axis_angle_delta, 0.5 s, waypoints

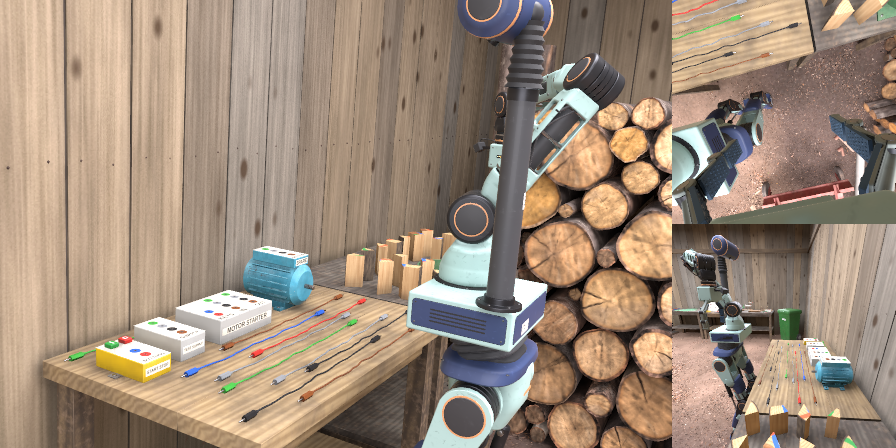R 70 -322 361, 0 0 -100, 0 -100 0, 138. Base. Camera -429 1419 646, 48 -85 -19, -86 -50 6

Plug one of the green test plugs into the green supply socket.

position: 5.2 4.3 0.5; rotation: 0.08 1.00 -0.02 1.9; gripper: 9.8
base: 0.0 0.0 0.0
